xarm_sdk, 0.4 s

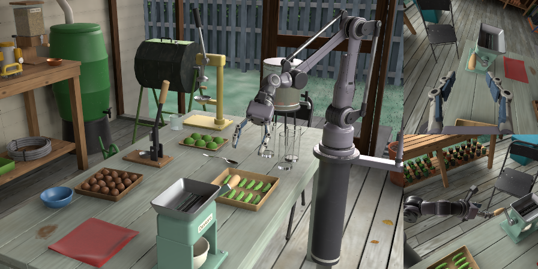R 457 -176 1052, 77 0 -64, 15 -97 18, 68. Camera 1618 279 1559, -83 -43 -35, -46 89 -1
arm.set_servo_cartesian([456.5, -175.9, 1051.8, 164.2, -48.1, 20.9])
arm.set_gripper_position(545)

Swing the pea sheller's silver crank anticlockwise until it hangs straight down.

arm.set_servo_cartesian([483.3, -188.3, 1027.6, 180.4, -49.9, -0.1])
